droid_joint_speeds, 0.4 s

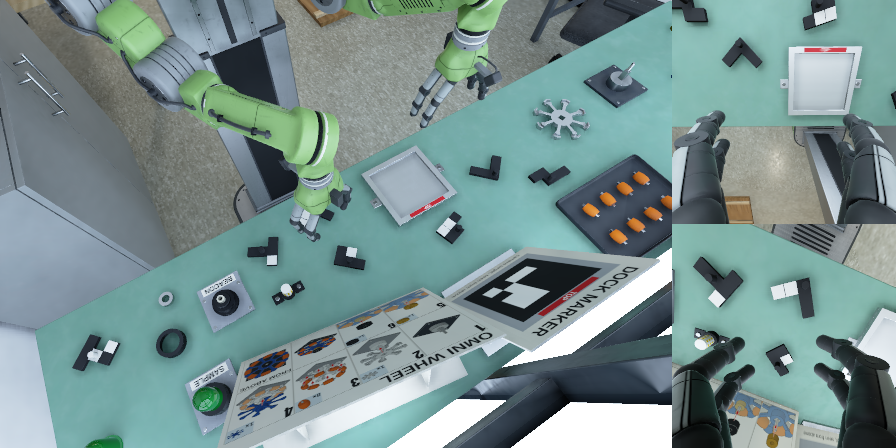R joints -27 -17 55 63 135 128 49, 430 -19 922, 0 0 -100, -39 92 0, 79, tips 18 -51 147, 18 44 147, -18 44 147, -18 -44 147. L joints 24 -39 73 80 62 -150 128, 365 326 1004, 0 0 -100, 0 -100 0, 126, tips 18 74 147, 18 -74 147, -18 -74 147, -18 74 147. Torso joints 829. Base. Camera 759 -132 1589, -40 17 -90, 48 88 -5

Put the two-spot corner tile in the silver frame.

[-0.25, -0.39, -0.13, 0.31, 0.19, -0.31, -0.12, 0.51, 0.000, 0.014, 0.000, 0.000, -0.005, 0.000, 0.000, -0.005, 0.000, 0.000, 0.005, 0.000, 0.00, 0.00, 0.00, 0.00, 0.00, 0.00, 0.00, 0.00, 0.000, 0.000, 0.000, 0.000, 0.000, 0.000, 0.000, 0.000, 0.000, 0.000, 0.000, 0.000, 0.000, 0.000, 0.000, 0.000]
